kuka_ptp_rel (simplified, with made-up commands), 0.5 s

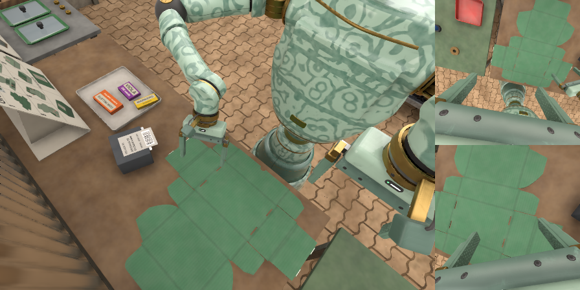R joints 82 46 -92 116 84 -76 70, 468 -131 147, 32 25 -91, 46 -88 -8, 110. L joints 122 34 -90 85 162 -135 105, 478 184 436, 0 0 -100, 0 -100 0, 110. Torso joints 386. Base. Camera 712 98 773, -42 -31 -85, -68 73 7

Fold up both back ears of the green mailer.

R: PTP_REL {A1 -4.93, A2 -1.36, A3 3.43, A4 -2.30, A5 14.85, A6 -16.40, A7 21.03}
L: PTP_REL {A1 0.09, A2 -0.06, A3 -0.03, A4 -0.10, A5 0.10, A6 -0.07, A7 0.01}
